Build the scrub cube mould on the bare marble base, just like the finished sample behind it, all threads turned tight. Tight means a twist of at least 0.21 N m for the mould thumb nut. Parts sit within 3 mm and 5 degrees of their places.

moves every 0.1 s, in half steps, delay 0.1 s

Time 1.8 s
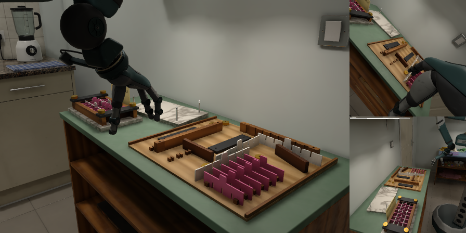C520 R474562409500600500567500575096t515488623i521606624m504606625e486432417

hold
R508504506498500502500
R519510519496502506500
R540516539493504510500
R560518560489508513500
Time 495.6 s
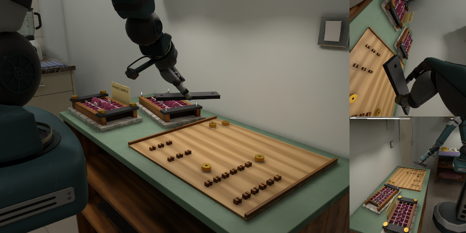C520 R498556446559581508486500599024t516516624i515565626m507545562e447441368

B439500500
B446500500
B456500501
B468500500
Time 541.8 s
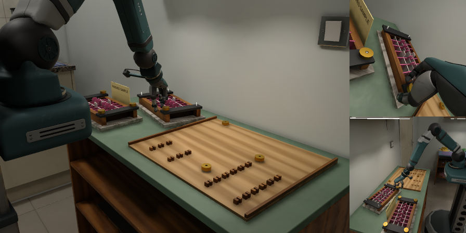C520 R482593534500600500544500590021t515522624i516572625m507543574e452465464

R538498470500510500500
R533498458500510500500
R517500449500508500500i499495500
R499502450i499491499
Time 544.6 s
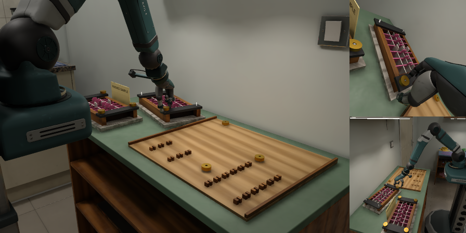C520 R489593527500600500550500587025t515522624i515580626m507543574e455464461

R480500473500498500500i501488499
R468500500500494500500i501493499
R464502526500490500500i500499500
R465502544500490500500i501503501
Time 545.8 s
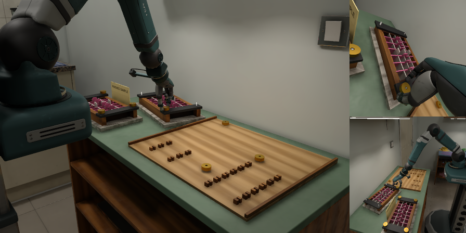C520 R488593535502600499544500590021t515522624i516573626m507543574e454467464

R498500500491470481500
R496500500491468477500
R496500500493468478500
R496502500495468478500
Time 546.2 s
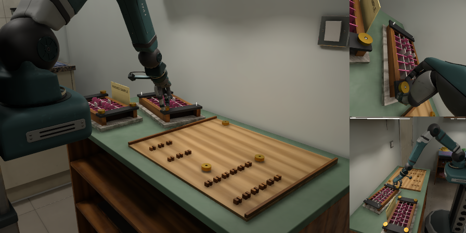C520 R488593535518598496523500597021t515522624i516573626m507543574e453467465

R494502500497470476500
R494502500497472476500
R496502498497472476500
R496504498499474476500
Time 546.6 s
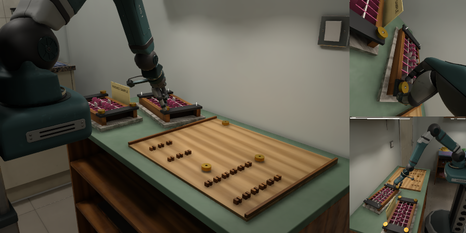C520 R488593535535594499502500600021t515522624i516573626m507543574e452467465

R496504498501476476500
R494504498501478478500
R496502498501486486500
hold
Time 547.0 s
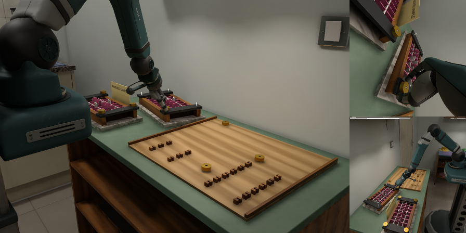C520 R487593535548587506487500599021t515522624i516573626m507543574e452467466

hold
R502500500500500500500
Rt500504501i500494500
hold
Rt500504500i500493499
Rt500505500i500493500
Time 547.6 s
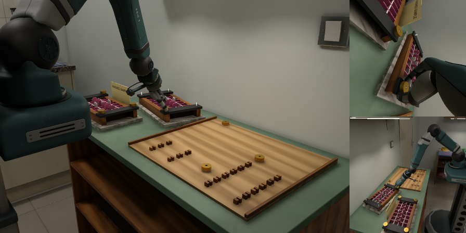C520 R487593534549587506487500599016t515525625i516568626m507543574e452467466

Rt500506500i500494500
Rt500505499i500495499
R500500500t501516495i502485494m500500498
Rt502526490i504475489m500500497
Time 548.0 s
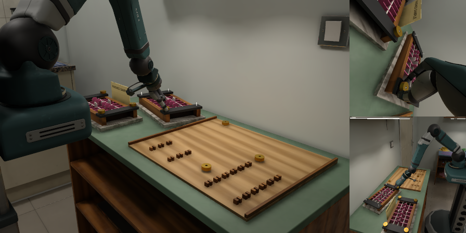C520 R487593535548587507486500599013t515527625i515565626m507544573e452467466

R500500500502500500500t503528489i505473488m500500497
R500500498506500496500t504530489i505473489m500500497
R500498496512500493500m500500497
R502498496510500495500i504476490m500500497
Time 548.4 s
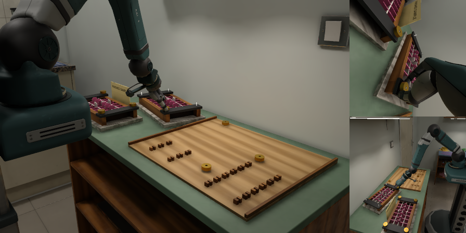C520 R487593535551586511486496599011t514527624i515562625m507544569e452468467

R502498498m500500497
hold
Ri501475489m500500497
R498502500498502504500
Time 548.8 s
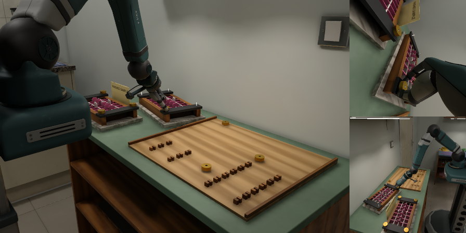C520 R487593534551585512487494599010t515528624i518563625m507544566e452468467

R502498502497514518500m500500497
R508494502498530532500
R510494503500538540500
R510494501502540538500t508529489i504475490m500501499
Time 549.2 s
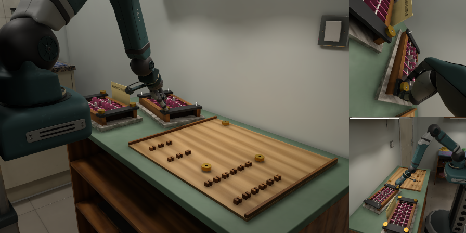C520 R487593535536593504504494600011t510527624i516562625m507544563e452467466

R510496499504540534500
R510498499506540532500t511530489
R506500496506540530500
R506500496508538529500t511529489i494477489
